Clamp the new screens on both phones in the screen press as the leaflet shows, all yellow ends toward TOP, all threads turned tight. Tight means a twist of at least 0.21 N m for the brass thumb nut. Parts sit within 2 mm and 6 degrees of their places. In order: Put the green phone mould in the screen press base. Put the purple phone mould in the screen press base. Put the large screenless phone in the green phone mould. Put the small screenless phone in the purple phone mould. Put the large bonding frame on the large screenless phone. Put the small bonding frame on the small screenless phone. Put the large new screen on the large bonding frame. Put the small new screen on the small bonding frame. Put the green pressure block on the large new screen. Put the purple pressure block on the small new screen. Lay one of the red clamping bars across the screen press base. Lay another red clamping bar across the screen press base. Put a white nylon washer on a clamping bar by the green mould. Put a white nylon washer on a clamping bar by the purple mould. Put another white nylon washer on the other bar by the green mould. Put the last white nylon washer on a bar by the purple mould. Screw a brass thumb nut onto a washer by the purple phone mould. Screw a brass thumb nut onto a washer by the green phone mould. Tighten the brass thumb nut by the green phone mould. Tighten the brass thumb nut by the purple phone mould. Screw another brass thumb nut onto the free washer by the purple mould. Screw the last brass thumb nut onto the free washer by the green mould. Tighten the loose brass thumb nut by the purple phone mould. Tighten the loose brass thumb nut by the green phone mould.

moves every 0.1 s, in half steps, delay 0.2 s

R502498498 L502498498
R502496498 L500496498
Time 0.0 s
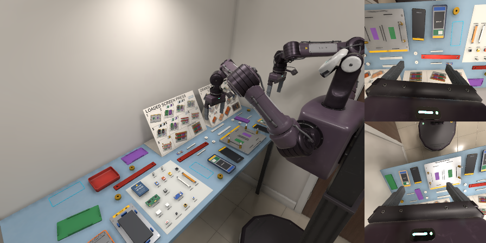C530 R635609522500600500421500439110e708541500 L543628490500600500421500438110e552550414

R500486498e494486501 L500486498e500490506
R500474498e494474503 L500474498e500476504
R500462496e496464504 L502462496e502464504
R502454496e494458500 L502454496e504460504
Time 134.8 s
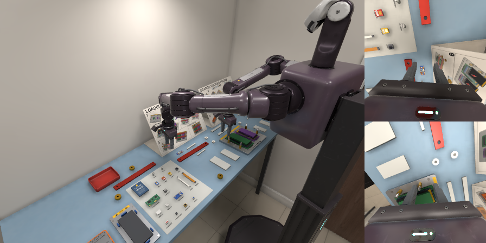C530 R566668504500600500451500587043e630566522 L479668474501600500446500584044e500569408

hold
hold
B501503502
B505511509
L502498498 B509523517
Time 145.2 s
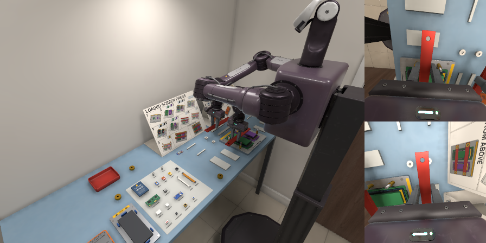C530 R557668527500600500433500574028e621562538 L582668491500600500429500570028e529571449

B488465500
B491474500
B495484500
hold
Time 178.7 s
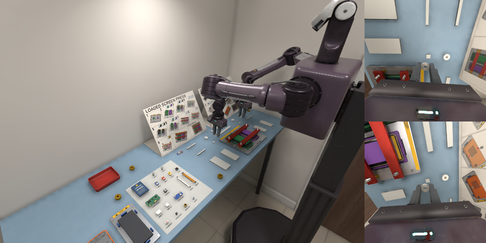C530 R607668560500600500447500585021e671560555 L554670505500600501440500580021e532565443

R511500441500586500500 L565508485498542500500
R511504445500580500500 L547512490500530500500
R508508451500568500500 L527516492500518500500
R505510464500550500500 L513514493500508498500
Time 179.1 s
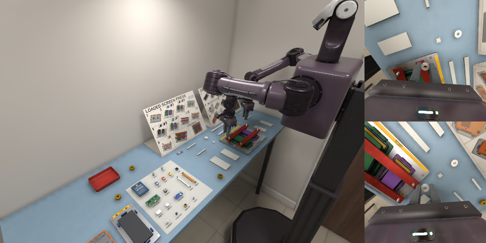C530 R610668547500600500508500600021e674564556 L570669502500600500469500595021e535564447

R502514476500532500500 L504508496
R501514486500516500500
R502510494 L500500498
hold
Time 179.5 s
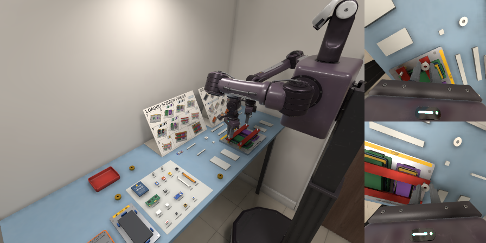C530 R610671541500600500541500591021e674567555 L572672502500600500474500597021e536566448

hold
hold
hold
hold
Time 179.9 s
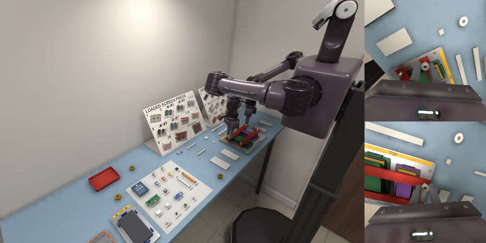C530 R611672541500600500541500591021e674568555 L572672502500600500474500597021e536566448

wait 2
R500502498e492494501 L498502498
R498504498 L498504498e504496504
R498504498 L498504496e505494508
R500506496 L498506498e504502504
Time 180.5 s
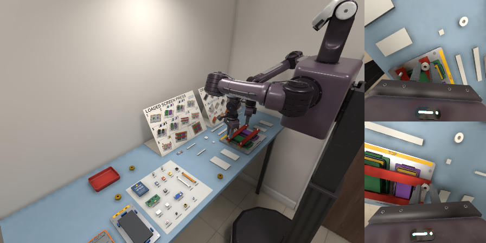C530 R611672541500600500541500591021e673567555 L572673502501600500474500597021e536566448

R500504496 Le502506502
hold
hold
hold
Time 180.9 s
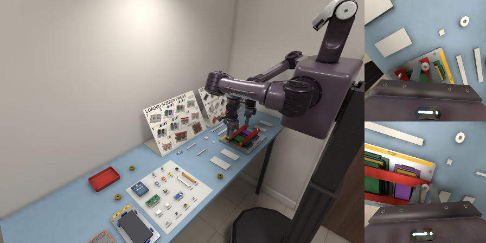C530 R611673541500600500541500591021e673567555 L572674502501600500474500597021e536566449

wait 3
R500502498 L500502496
R500504498 L500504496
R500506496 L500506496
R500508496 L498508496
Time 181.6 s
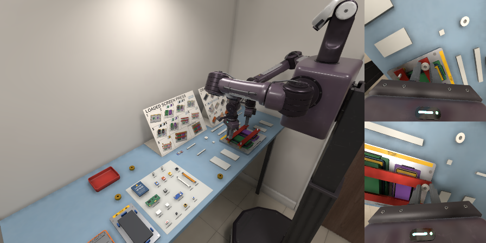C530 R611674541500600500541500591021e673567555 L572674502500600500474500597021e536566449

R500506498 L498508496
R500504498500502500510 L498506496500500502510
R500502498500502500508 L500504496500500502508
hold
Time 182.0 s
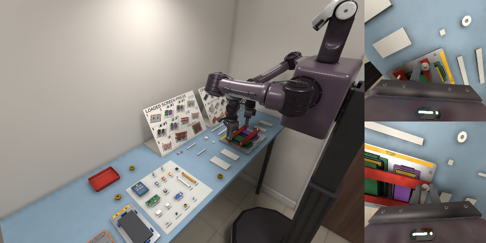C530 R611676541500600500542500591021e672568555 L572676502500600500474500597021e536567449

hold
hold
R502498496 L500500498
hold
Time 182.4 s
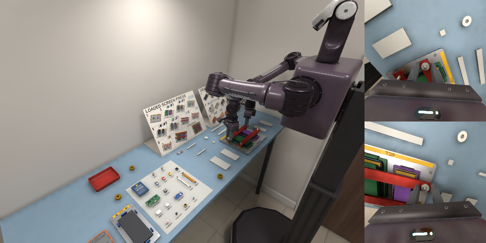C530 R610676541500600500542500591029e672568555 L572676501500600500474500597029e537567449

hold
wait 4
R498488500500500500509 L498488498500500500509
R498476502 L496478500
R493468515 L484470505
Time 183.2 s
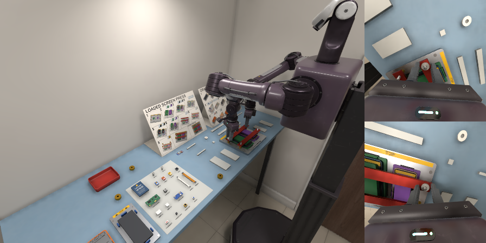C530 R611676541500600500542500591029e673568555 L572676501500600500474500597029e536567449

R483466531502502500500 L467466511
R474474552500504500500 L444472521
R466482571500506500500 L425480530
R461490583500506498500 L415490533
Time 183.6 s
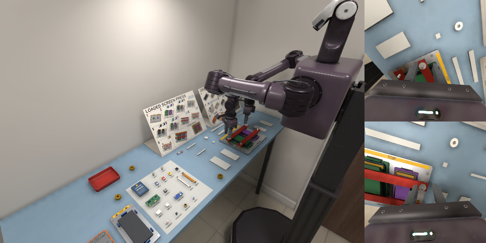C530 R608669546500600500543500590038e672565556 L566669504500600500474500597038e535563447

R459494587500506500500 L411496537
R463496579502506500500 L417498533
R470498566502506500500 L432498526
R480498547 L453498516
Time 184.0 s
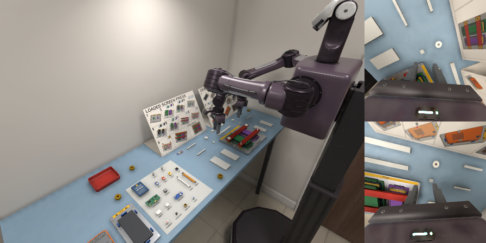C530 R599667566500600500547500588038e664565555 L547668512500600500474500596038e536562448

R490496527 L471496510
R495496510 L488496503
hold
hold
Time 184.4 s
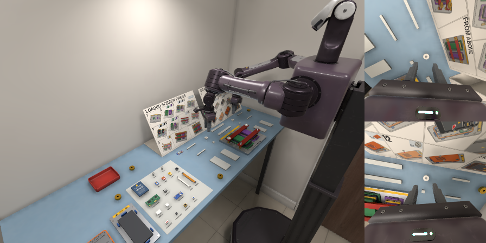C530 R595667575500600500549500587038e659566554 L537667517500600500474500597038e537563450

hold
R500498498500502500500
hold
hold
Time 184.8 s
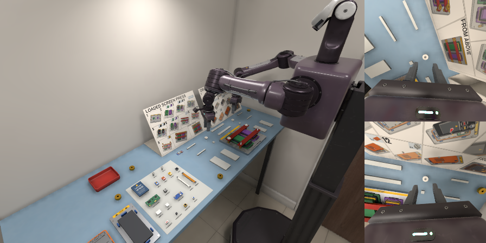C530 R595667575500600500549500587038e659566554 L537667517500600500474500597038e537563450

hold
hold
R500506496 L500508496
R502518496 L500518496
R502532496 L500532496e513518513
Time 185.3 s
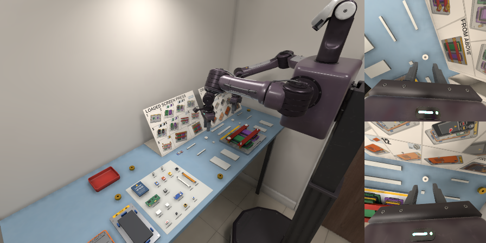C530 R595668575500600500550500587038e659566554 L537668517500600500474500597038e537564450

R502544498 L498544496
R502550498 L500552498
R500552496 L502552498
R500542496 L500542496
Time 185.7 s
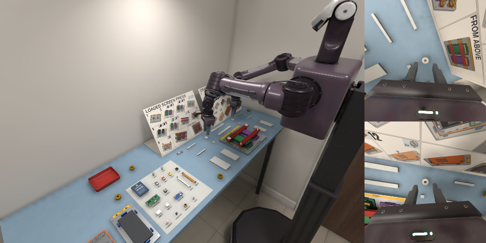C530 R595678575501600500550500587038e657571553 L537678517500600500474500597038e539569452

R502528496 L500530494
R500514496 L500516496502500500500
R500506496 L500508496
hold
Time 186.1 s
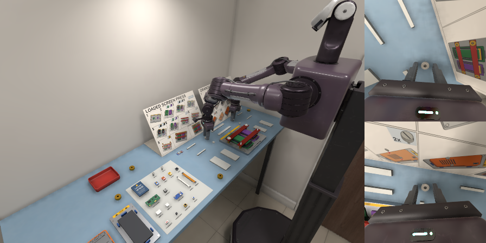C530 R595685575500600500550500587038e654575552 L537685517500600500474500597038e541574453

R502500498
R502498498500500500478 L500498496500500500478
hold
hold
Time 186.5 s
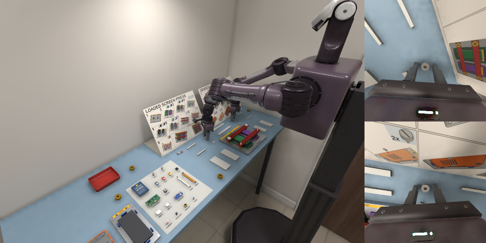C530 R595686575500600500550500587038e654576552 L537686517500600500474500597038e541574453

R500498496
hold
hold
hold
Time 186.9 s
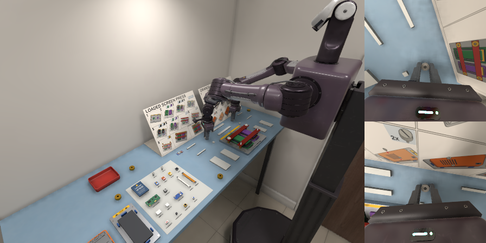C530 R595686575500600500550500587021e654576552 L537686517500600500474500597021e541574453

L500498496500500500495
hold
hold
hold
hold
hold
R502498496
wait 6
R500486496 L500488496
R500474496e498482500 L502474496
R502456494 L502456496
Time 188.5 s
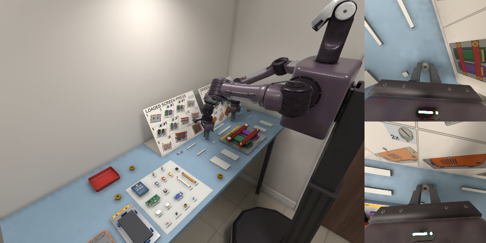C530 R596685575500600500550500587021e655575552 L537686516500600500474500597021e541574453

R505440490 L507442493
R512436479 L517436485
R521442466 L532442477
R531460446 L551460464e483470483
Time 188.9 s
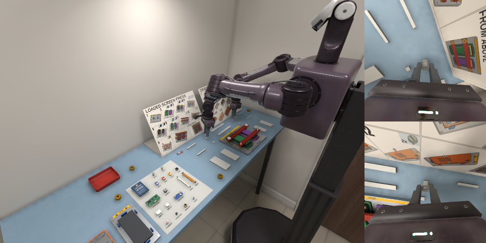C530 R596675574500600500550500587021e660568554 L538675516500600500474500597021e537566450

R540478431 L568478455e485482483
R549490422 L578490450e487492485
R551496416 L583496449e491502489
R551498414 L585500447e495506494
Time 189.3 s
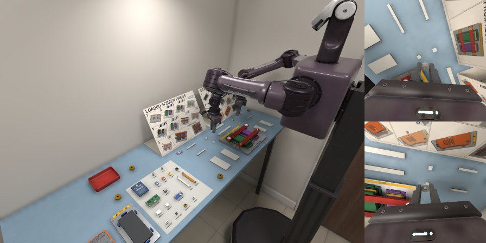C530 R604668562500600500550500587021e671565556 L551668508500600500474500597021e533561445

R551500412 L585502445e498508498
R551500412 L583500447e502506504
R551500416 L581500448e505510510
R544504425 L572506454e509516513
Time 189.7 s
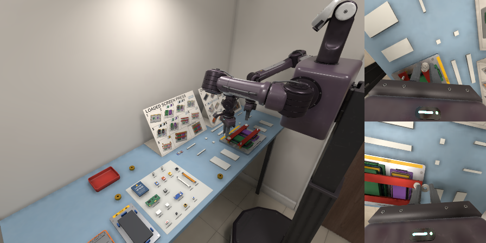C530 R615667543500600500550500587021e681566555 L570668497500600500474500597021e532562444

R535510439 L561510461e511514515
R524512458 L540512473
R514514473 L523516484
R507512485 L511514491
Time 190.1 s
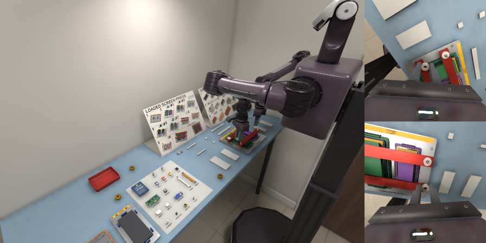C530 R624669528500600500550500587021e684567555 L584669488500600500474500597021e535565447

R502508494 L502508496
R500504498 L500504496
hold
hold
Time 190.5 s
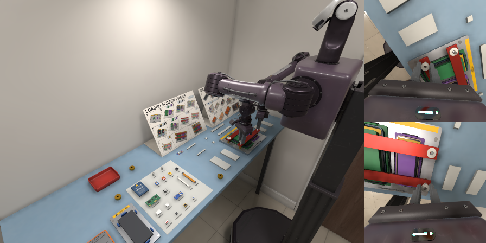C530 R626672526500600500550500587021e684568555 L586672487500600500474500597021e535567448

hold
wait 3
R500502498 L500502498
R500504498 L500504500
R500506498 L500506498
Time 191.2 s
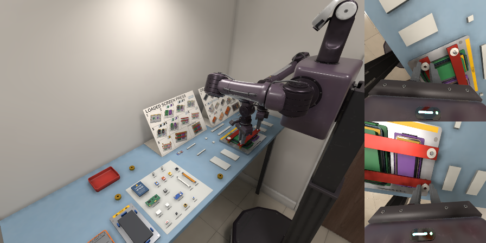C530 R626672526500600500550500587021e684569555 L586672487500600500474500597021e535567448

R500506498 L500506498
L500504498
hold
hold
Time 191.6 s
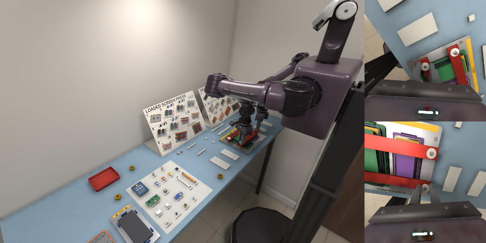C530 R625673526500600500550500587021e684569554 L586674487500600500474500597021e536568448

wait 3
R500502496 L500502496
R500504496 L500504496
R500506498 L500508498
R500508498 L500508498
R500508498 L500508498
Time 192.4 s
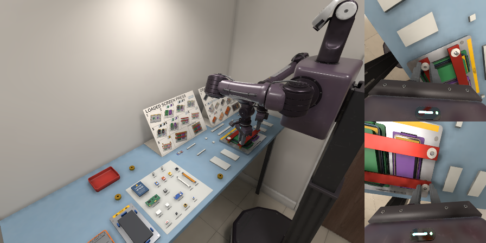C530 R625674526500600500550500587021e684570555 L586675487500600500474500597021e536569448

R500506496502500500510 L500506498502500500510
R500502496502500500509 L500502496502500500509
L500502496500500500500
hold
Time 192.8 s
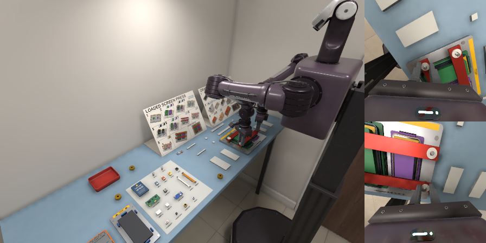C530 R625676526500600500550499587021e683570555 L586676487500600500474499597021e536569448

hold
hold
R498498498
hold
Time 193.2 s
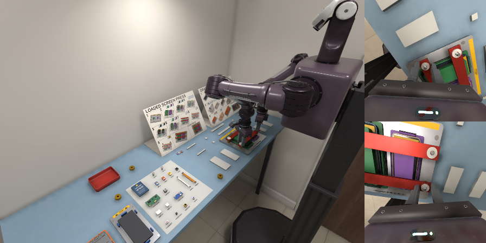C530 R625676526500600500550500587030e683570555 L587676487500600500474500597030e536569448

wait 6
R500488498500500500516 L500492498
R502476504 L500482498
R504468520500502500500 L500472498
R507466537500504500500 L500468496
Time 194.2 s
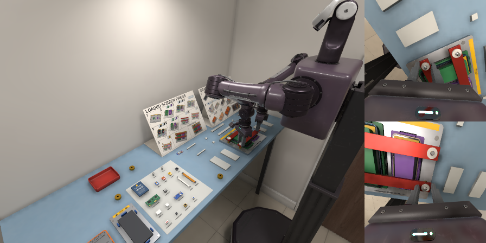C530 R625674526500600500550500587030e684569554 L587675487500600500474500597030e536568448

R509472563500506500500 L500470496
R511482583500506500500 L500476498
R512490597500508500500e523486494 L498486498
R514496603500508500500e514490495
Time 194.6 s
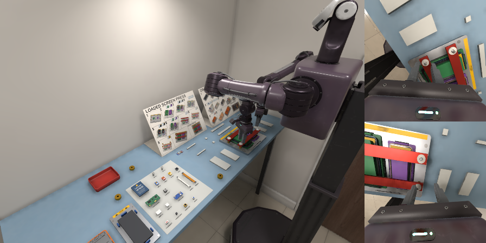C530 R627668538500600500553500585046e692566553 L587669487500600500474500597030e535565447

R515498606500508500500e506494499
R515498606502510500500
R516498604502510500500
R516498604502510500500
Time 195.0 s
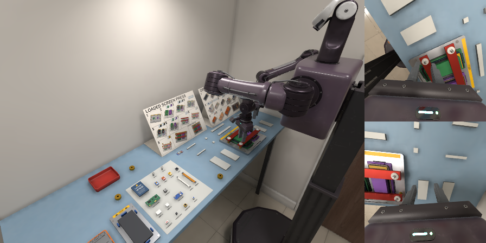C530 R630668562500600500558500581046e695564552 L586668487500600500474500597030e534565447

R513498605502508500500
R514498603500508500500
R516496604500510500500
R514496601502510500500
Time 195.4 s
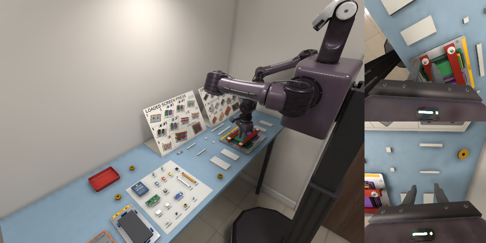C530 R633668586500600500564500577046e690565554 L586668487500600500474500597030e534565447

R512496593502508498500
R512498577502506498500
R508496555502506500500
R505496533
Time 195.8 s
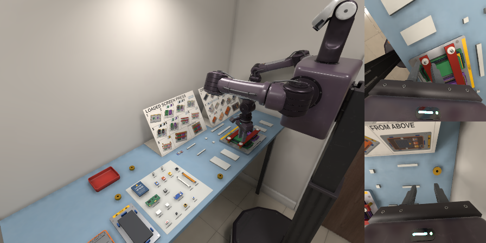C530 R636667608500600499569500573046e678567555 L586668487500600500474500597030e534565447

R505498512 L502498496
hold
R500496496
hold
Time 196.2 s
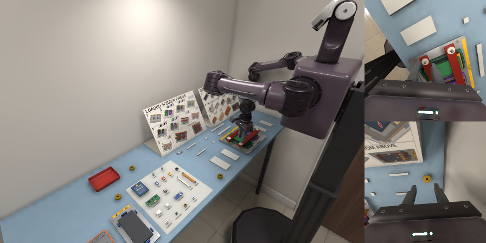C530 R637667615500600500570500571046e673568555 L586668487500600500474500597030e534565447

hold
hold
hold
R500498494
hold
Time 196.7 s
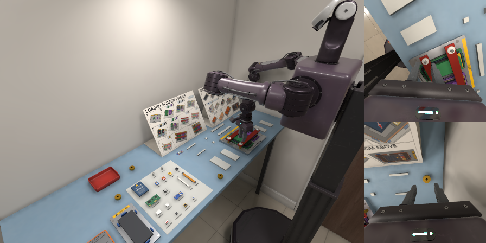C530 R637667615500600500570500571046e673568555 L586668487500600500474500597030e534565447

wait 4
R502506496
R502516496
R504532498
R504546498
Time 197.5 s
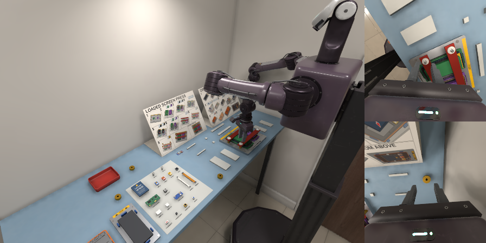C530 R637669615500600500570500571046e673569555 L586668487500600500474500597030e534565447

R504554498
R502554498
R502544496
R502530494
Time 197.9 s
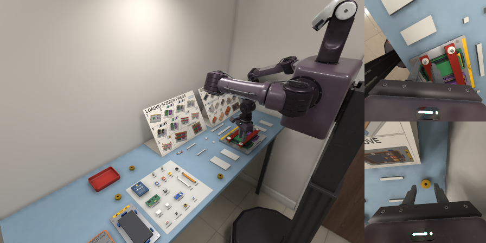C530 R638681615500600500570500571046e667577554 L586668487500600500474500597030e534565447

R502516494
R500506496
hold
R500498494
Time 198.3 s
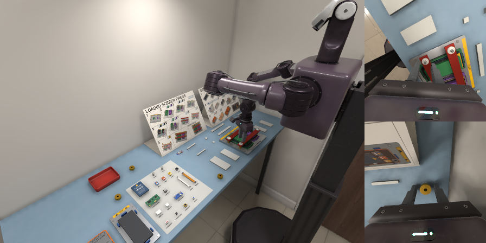C530 R638687616500600500570500571046e664581553 L586668487500600500474500597030e534565447

hold
R502496494502500500475
hold
hold
